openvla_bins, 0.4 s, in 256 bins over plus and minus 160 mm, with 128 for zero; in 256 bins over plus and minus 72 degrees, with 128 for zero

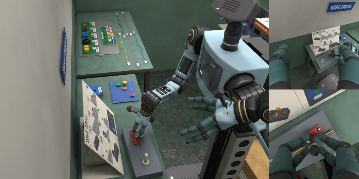R 18 203 1296, -25 71 65, 28 -59 75, 18, tips 19 -17 131, 19 17 131, -19 19 132, -19 -18 131. L 167 88 767, -81 21 55, 29 -67 68, 112, tips 19 66 131, 19 -66 131, -19 -66 131, -19 66 131. Base. Camera 1056, 1 -78 -62

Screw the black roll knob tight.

128 128 128 128 128 128 70 128 122 128 128 133 128 128 133 128 128 122 128 128 128 128 128 128 128 255 128 128 128 128 128 128 128 128 128 128 128 128 128 128 128
